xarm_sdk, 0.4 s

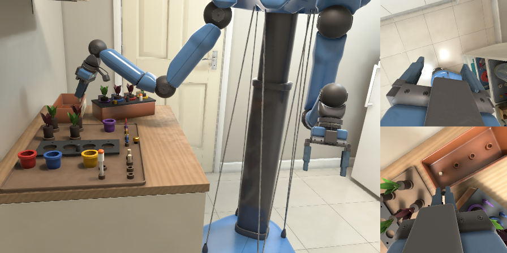R 288 -755 128, 12 -40 -91, -96 -28 0, 11. L 410 273 77, 37 7 -93, 17 -99 0, 94. Base. Camera 1378 248 495, -87 -37 -33, -41 91 5
right.set_servo_cartesian([287.6, -755.4, 128.3, -179.9, -24.4, -73.7])
right.set_gripper_position(100)
left.set_servo_cartesian([409.6, 273.0, 76.9, -179.7, -22.0, 9.8])
left.set_gripper_position(850)
base.move(0.0, 0.0, 0.0)

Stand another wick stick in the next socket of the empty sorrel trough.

right.set_servo_cartesian([260.7, -836.0, 98.4, -180.0, -24.8, -82.3])
right.set_gripper_position(84)
left.set_servo_cartesian([409.7, 273.1, 76.8, -179.7, -22.0, 9.8])
base.move(0.0, 0.1, 0.0)
